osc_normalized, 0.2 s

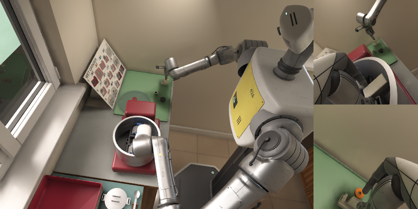R 417 -614 81, 0 -1 -100, 0 -100 1, 9, tips 16 33 134, 17 68 136, 7 47 80, -11 43 71. L 478 8 199, 1 -21 -98, -11 97 -21, 8, tips 16 -33 134, 17 -67 135, 7 -48 68, -11 -47 60. Base. Camera 433 550 1101, 2 -65 -76, -99 -12 8

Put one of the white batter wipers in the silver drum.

[0.001, 0.007, -0.027, 0.000, 0.000, 0.000, 0.83, 0.000, 0.000, 0.000, 0.000, 0.000, 0.000, 0.000, 0.000, 0.000, 0.000, 0.000, 0.000, 0.009, 0.004, -0.014, -0.009, 0.030, -0.056, 1.00, -0.006, 0.000, 0.005, 0.000, 0.000, 0.000, 0.000, 0.000, 0.000, 0.000, 0.000, 0.000, 0.000, 0.000, 0.000]
